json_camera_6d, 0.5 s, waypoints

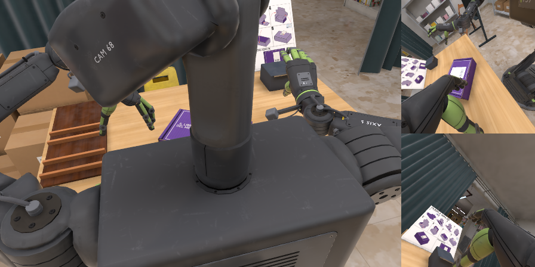R 248 -177 854, -1 -23 97, -9 -97 -23, 96, tips 15 -13 123, 21 106 124, 4 106 126, -12 107 122, -27 102 104. L -183 -13 728, -4 83 56, -94 16 -29, 96, tips 15 12 123, 21 -106 124, 4 -106 125, -12 -107 122, -28 -103 103. Base. Camera 1461, -6 -76 -64
{"right": {"position": [0.248, -0.177, 0.854], "rotation": [-0.995, 0.095, 0.010, -0.095, -0.968, -0.233], "gripper": 0.096, "thumb": [0.015, -0.013, 0.123], "index": [0.021, 0.106, 0.124], "middle": [0.004, 0.106, 0.126], "ring": [-0.012, 0.107, 0.122], "little": [-0.027, 0.102, 0.104]}, "left": {"position": [-0.183, -0.013, 0.728], "rotation": [0.330, 0.543, -0.772, -0.943, 0.155, -0.294], "gripper": 0.096, "thumb": [0.015, 0.012, 0.123], "index": [0.021, -0.106, 0.124], "middle": [0.004, -0.106, 0.125], "ring": [-0.012, -0.107, 0.122], "little": [-0.028, -0.103, 0.103]}, "base": [0.000, 0.000, 0.000]}

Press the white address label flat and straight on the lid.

{"done": true}
